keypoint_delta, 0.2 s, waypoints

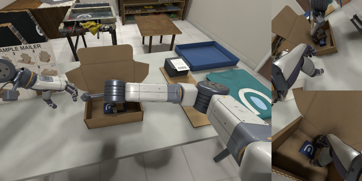R -102 511 399, 0 100 0, -18 0 98, 64, tips 15 7 125, 21 86 125, 4 86 126, -13 86 122, -27 88 109. L -289 419 341, 0 100 0, -85 0 -52, 62, tips 15 -8 124, 21 -85 125, 4 -86 125, -13 -86 121, -28 -88 109. Base. Head -12 46. Camera 552, 0 72 69, 100 0 0

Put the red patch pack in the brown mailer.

R501470499501500496499500504t500498500i500502500m500503500r500503500l500502499 L500500500t500500500i500500500m500500500r500500500l500501500 B500500500
